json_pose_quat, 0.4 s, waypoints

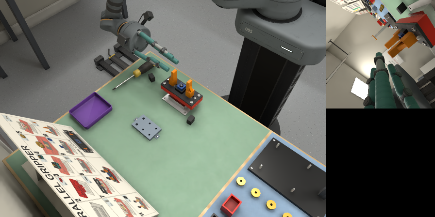R 380 -159 164, 2 100 0, -2 0 -100, 34. Base. Camera 840 278 809, -40 -41 -82, -69 73 -3
{"arm": {"position": [0.380, -0.159, 0.164], "rotation": [0.706, -0.708, 0.016, 0.001], "gripper": 0.034}, "base": [0.000, 0.000, 0.000]}

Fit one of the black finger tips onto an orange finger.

{"arm": {"position": [0.379, -0.182, 0.150], "rotation": [0.595, -0.773, 0.179, 0.127]}}
